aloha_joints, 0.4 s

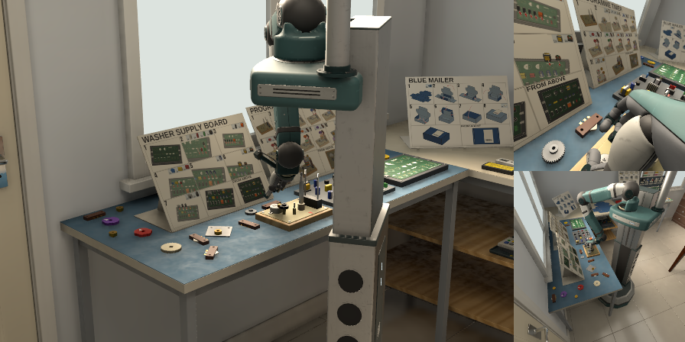R joints 67 98 115 -79 43, 221 -287 849, 48 -8 -87, -16 -99 0, 16, tips 17 25 107, 17 69 108, 7 44 74. Torso joints 942. Base. Camera -360 1813 1625, 27 -91 -31, -96 -28 -1
[1.165, 1.710, 2.006, -1.377, 0.744, 0.17, 0.017, 0.025, 0.107, 0.017, 0.069, 0.108, 0.007, 0.044, 0.074, 0.942, 0.000, 0.000, 0.000]

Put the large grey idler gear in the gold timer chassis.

[1.143, 1.723, 1.974, -1.381, 0.801, 0.17, 0.016, 0.025, 0.107, 0.017, 0.069, 0.108, 0.007, 0.044, 0.074, 0.942, 0.000, 0.000, 0.000]
